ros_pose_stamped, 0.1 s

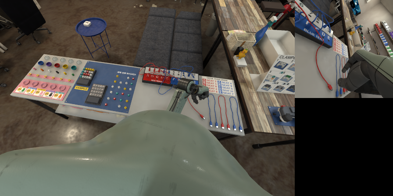R 531 -248 149, -24 -39 -89, 82 -57 2, 11, tips 20 35 149, 21 78 150, 8 52 89, -13 48 80. Base. Camera 92 14 876, 46 11 -88, 23 -97 0
pose: {position: {x: 0.5309, y: -0.2480, z: 0.1488}, orientation: {x: 0.863, y: 0.448, z: -0.203, w: 0.118}}
gripper: {position: 0.0107}
thumb: {thumb_x: 0.0197, thumb_y: 0.0352, thumb_z: 0.1486}
index: {index_x: 0.0207, index_y: 0.0777, index_z: 0.1499}
middle: {middle_x: 0.0079, middle_y: 0.0522, middle_z: 0.0894}
ring: {ring_x: -0.0132, ring_y: 0.0485, ring_z: 0.0800}
base: {forward: 0.0000, left: 0.0000, turn_left: 0.000}

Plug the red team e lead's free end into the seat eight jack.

pose: {position: {x: 0.5001, y: -0.2932, z: 0.1454}, orientation: {x: 0.884, y: 0.412, z: -0.197, w: 0.099}}
gripper: {position: 0.0102}
thumb: {thumb_x: 0.0197, thumb_y: 0.0353, thumb_z: 0.1486}
index: {index_x: 0.0201, index_y: 0.0780, index_z: 0.1499}
middle: {middle_x: 0.0083, middle_y: 0.0517, middle_z: 0.0894}
ring: {ring_x: -0.0133, ring_y: 0.0488, ring_z: 0.0793}
